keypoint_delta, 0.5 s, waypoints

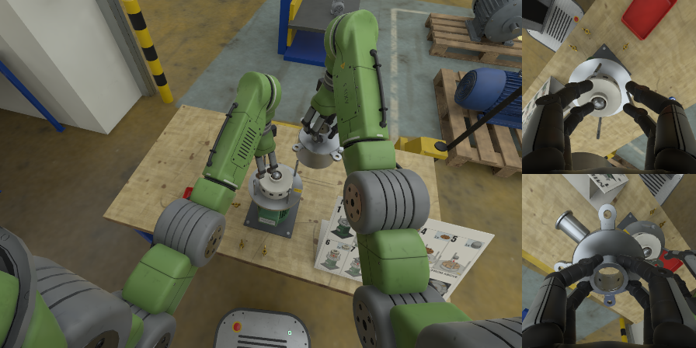R 164 489 464, -1 100 -1, -88 -1 -47, 16, tips 20 -15 144, 18 17 145, -18 20 145, -18 -20 146. L -7 585 427, -1 100 -1, -47 0 88, 44, tips 18 30 147, 18 -30 147, -18 -29 147, -18 30 147. Base. Head 6 56. Camera 1647, 0 83 56, 100 0 0

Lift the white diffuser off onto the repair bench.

R565596517490499495516500509t498527484i501458472m501455470r501546469 L554541503503500497499500505t500500500i500501500m500500500r500500500 B500500500
